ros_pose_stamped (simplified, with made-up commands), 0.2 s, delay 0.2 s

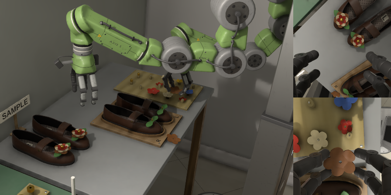R 349 -17 80, -1 -1 -100, -100 -6 1, 39, tips 18 -27 146, 18 28 146, -18 28 147, -18 -27 146. L 429 479 241, 0 0 -100, 85 -52 0, 77, tips 18 47 147, 18 -47 147, -18 -47 147, -18 47 147. Base. Camera -336 1298 883, 46 -73 -50, -82 -56 6
right_pose: {position: {x: 0.3491, y: -0.0168, z: 0.0797}, orientation: {x: 0.727, y: -0.686, z: 0.002, w: 0.007}}
right_gripper: {position: 0.0389}
right_thumb: {thumb_x: 0.0185, thumb_y: -0.0272, thumb_z: 0.1463}
right_index: {index_x: 0.0184, index_y: 0.0277, index_z: 0.1462}
right_middle: {middle_x: -0.0184, middle_y: 0.0280, middle_z: 0.1466}
right_ring: {ring_x: -0.0184, ring_y: -0.0266, ring_z: 0.1460}
left_pose: {position: {x: 0.4287, y: 0.4788, z: 0.2406}, orientation: {x: -0.872, y: -0.490, z: 0.000, w: 0.002}}
left_gripper: {position: 0.0773}
left_thumb: {thumb_x: 0.0184, thumb_y: 0.0467, thumb_z: 0.1467}
left_index: {index_x: 0.0184, index_y: -0.0466, index_z: 0.1466}
left_middle: {middle_x: -0.0184, middle_y: -0.0469, middle_z: 0.1468}
left_ring: {ring_x: -0.0184, ring_y: 0.0468, ring_z: 0.1466}
base: {forward: 0.0000, left: 0.0000, turn_left: 0.000}

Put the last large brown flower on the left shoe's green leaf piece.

right_pose: {position: {x: 0.3470, y: 0.0498, z: 0.0860}, orientation: {x: 0.763, y: -0.647, z: -0.002, w: 0.000}}
right_gripper: {position: 0.0370}
right_thumb: {thumb_x: 0.0185, thumb_y: -0.0259, thumb_z: 0.1459}
right_index: {index_x: 0.0184, index_y: 0.0264, index_z: 0.1465}
right_middle: {middle_x: -0.0184, middle_y: 0.0275, middle_z: 0.1464}
right_ring: {ring_x: -0.0184, ring_y: -0.0264, ring_z: 0.1466}
left_pose: {position: {x: 0.4287, y: 0.4790, z: 0.2404}, orientation: {x: -0.872, y: -0.490, z: 0.000, w: 0.002}}
left_gripper: {position: 0.0779}
left_thumb: {thumb_x: 0.0184, thumb_y: 0.0474, thumb_z: 0.1467}
left_index: {index_x: 0.0184, index_y: -0.0468, index_z: 0.1465}
left_middle: {middle_x: -0.0184, middle_y: -0.0474, middle_z: 0.1467}
left_ring: {ring_x: -0.0184, ring_y: 0.0465, ring_z: 0.1466}
base: {forward: -0.0001, left: -0.0001, turn_left: 0.000}
